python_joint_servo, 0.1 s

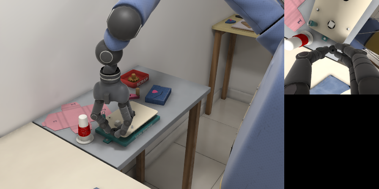R joints 130 -2 -108 114 -56 28 4, 516 214 74, 0 -1 -100, -91 -41 0, 14, tips 0 -18 176, 15 18 178, -15 19 177. Torso joints 442. Camera -22 822 653, 50 -71 -49, -82 -58 1
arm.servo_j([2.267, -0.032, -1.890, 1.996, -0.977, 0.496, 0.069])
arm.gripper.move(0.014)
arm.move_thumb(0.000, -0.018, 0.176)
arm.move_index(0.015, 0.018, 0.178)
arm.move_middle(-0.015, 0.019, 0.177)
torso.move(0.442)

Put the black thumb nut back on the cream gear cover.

arm.servo_j([2.305, -0.022, -1.918, 2.021, -0.929, 0.508, -0.274])
arm.gripper.move(0.000)
arm.move_thumb(0.000, -0.005, 0.171)
arm.move_index(0.015, 0.008, 0.174)
arm.move_middle(-0.015, 0.010, 0.174)
